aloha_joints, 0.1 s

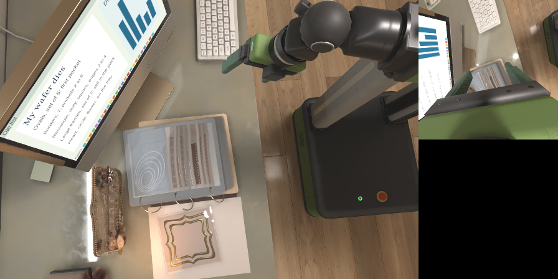R joints 105 11 -2 -68 -95, -123 -603 290, -13 -35 -93, 15 92 -37, 91. Torso joints 777. Camera 153 -705 973, -18 1 -98, 8 100 -1
[1.835, 0.011, -0.039, -1.187, -1.651, 0.83, 0.777]

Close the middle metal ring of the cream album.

[1.759, 0.009, 0.043, -1.038, -1.527, 0.79, 0.777]
